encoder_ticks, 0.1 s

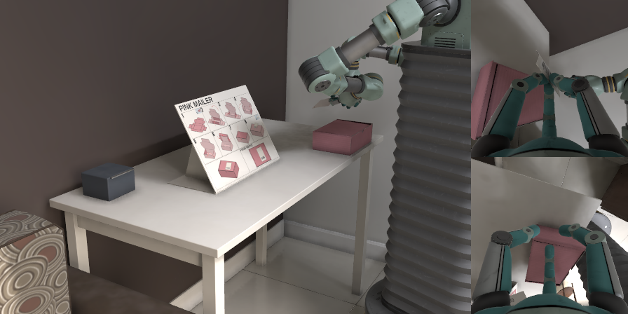R joints 53 9 -44 60 81 -121 -111, 595 -124 895, 0 0 -100, -100 -8 0, 37, tips 0 -27 147, 23 13 146, -23 13 147. L joints 48 39 -102 125 -4 -92 -55, 484 98 965, 91 -24 -34, 34 -4 94, 0, tips 0 7 147, 6 -4 147, -6 -4 146. Torso joints 494. Base. Camera -908 1652 1373, 75 -58 -30, -61 -79 0
2651,2155,1542,2736,2970,671,784,37,0,-27,147,23,13,146,-23,13,147,2598,2493,893,3470,2004,1006,1427,0,0,7,147,6,-4,147,-6,-4,146,494,0,0,2048

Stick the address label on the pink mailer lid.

2650,2156,1542,2737,2970,671,784,37,0,-26,146,22,13,146,-23,13,146,2478,2305,1038,3392,2162,728,1449,0,0,-3,142,-5,3,140,3,2,140,495,0,0,2048
